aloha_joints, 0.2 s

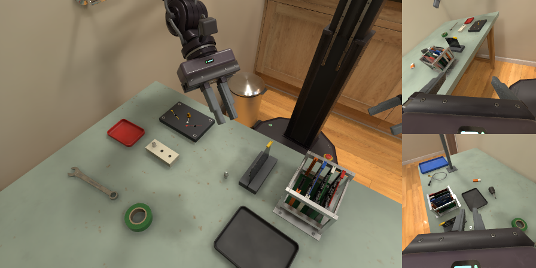R joints 58 14 -58 39 -51 10 -154, 675 -2 1044, 28 74 -62, 94 -35 0, 17. L joints -30 5 33 95 -70 -7 141, 332 247 933, 62 -59 -52, -79 -48 -39, 110. Torso joints 945. Camera 949 190 1381, -47 -45 -76, -67 74 -2
[-0.530, 0.081, 0.573, 1.661, -1.224, -0.119, 2.458, 1.00, 1.004, 0.245, -1.018, 0.687, -0.885, 0.178, -2.689, 0.16, 0.945]

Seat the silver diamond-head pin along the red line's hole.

[-0.533, 0.078, 0.576, 1.674, -1.229, -0.123, 2.468, 1.00, 1.012, 0.254, -1.043, 0.704, -0.874, 0.188, -2.662, 0.16, 0.935]
